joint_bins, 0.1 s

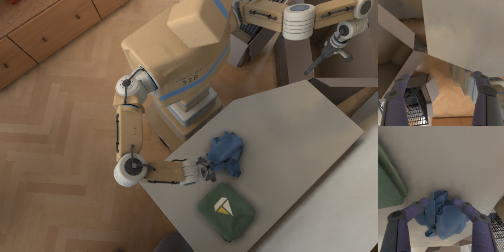R joints 107 41 -124 103 -44 13 -18, 411 -213 770, 3 36 -93, -99 14 3, 49, tips 0 -33 146, 0 32 147. L joints 129 -12 103 92 84 34 -78, 392 421 970, 0 0 -100, 0 -100 0, 126, tips 0 75 146, 0 -74 147. Torso joints 391. Base. Camera 464 -358 1941, -22 17 -96, 65 76 -2

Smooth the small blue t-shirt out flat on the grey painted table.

128 129 128 131 128 125 128 101 128 128 128 128 128 128 128 128 128 128 128 128 128 255 128 128 128 128 128 128 128 128 128 128
